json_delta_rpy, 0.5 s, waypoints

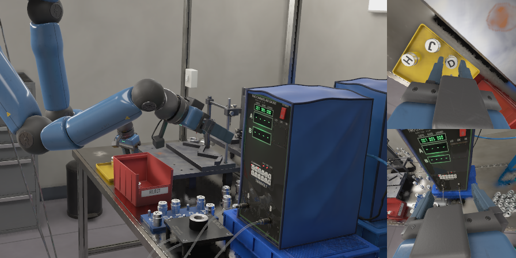R 721 -107 398, 60 64 -49, 73 -69 0, 94. L 247 615 54, 12 28 -95, 92 -39 0, 39. Base. Camera 925 -1306 707, -21 95 -24, 97 22 4

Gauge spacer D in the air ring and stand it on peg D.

{"right": {"position": {"x": 0.1, "y": -0.2, "z": -0.1}}, "left": {"position": {"x": 0.7, "y": 0.1, "z": -5.7}, "grip": 0.00}, "base": {"forward": 0.1, "left": -0.1, "turn_left": 0.0}}
